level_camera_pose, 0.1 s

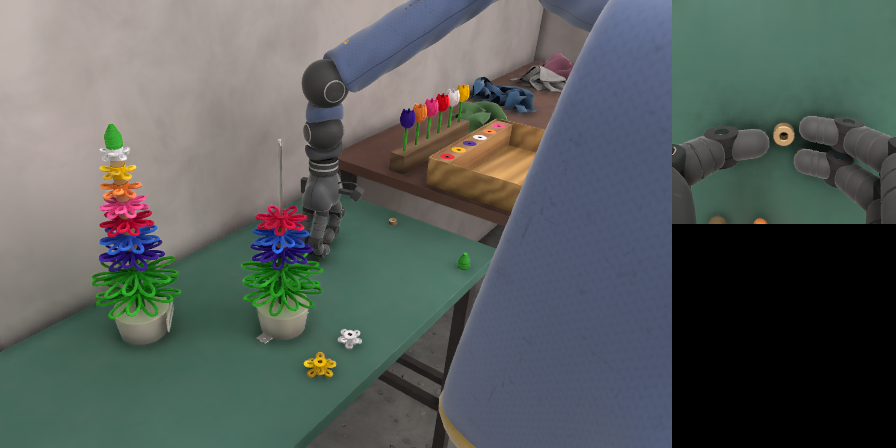R -8 667 1088, 1 100 0, -42 0 -91, 23, tips 0 -24 159, 15 22 160, -15 21 160. Camera 674, 1 49 87, 100 -3 0
R498667522501600500458500409023t500500500i500500500m500500500

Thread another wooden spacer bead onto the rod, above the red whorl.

R498667522501600500458500409021t500503500i500498500m500498500
